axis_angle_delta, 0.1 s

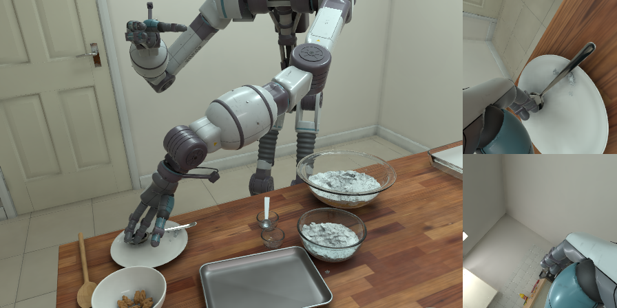R 631 -165 512, 27 96 7, 96 -27 10, 119, tips 21 -14 152, 30 130 154, 6 130 155. L 968 -68 62, 75 0 -67, 39 81 44, 119, tips 21 14 152, 30 -131 153, 5 -130 155. Camera 1559 468 642, -81 -39 -43, -41 91 -6

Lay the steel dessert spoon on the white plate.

right position: 0.0 0.0 0.0; thumb: 0.0 0.0 0.0; middle: 0.0 0.0 0.0
left position: -0.2 0.0 0.7; rotation: 0.90 -0.44 -0.05 0.3; thumb: 0.0 0.0 0.0; index: 0.1 -0.1 0.0; middle: 0.0 0.0 0.0
